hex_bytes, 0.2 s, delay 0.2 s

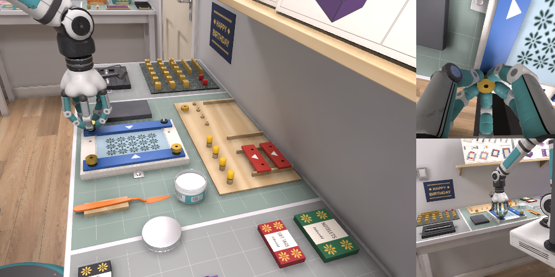R -287 418 695, 0 100 0, -36 0 -93, 22, tips 0 -19 146, 18 -7 146, 13 15 146, -10 16 146, -18 -4 146. Base. Camera 462, 3 55 84, 100 -6 0

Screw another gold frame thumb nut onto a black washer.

7F98008087FD80030FD728007DF7F882C7F57FD8158187FB7EB8227FD7DD7F87FC800800800
